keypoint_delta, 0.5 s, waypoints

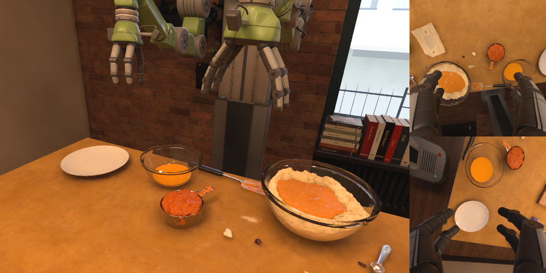R -207 145 736, 1 98 -18, -4 -18 -98, 81, tips 18 -52 147, 18 45 147, -18 45 147, -18 -45 147. L 78 114 486, -4 100 -3, -84 -2 55, 126, tips 18 74 147, 18 -74 147, -18 -74 147, -18 74 147. Camera 417, 2 39 92, 100 -4 0

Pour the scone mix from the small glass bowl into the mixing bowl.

R577575530495497442496488498t500514500i500488500m500488500r500512500 L499479497496499493496498493
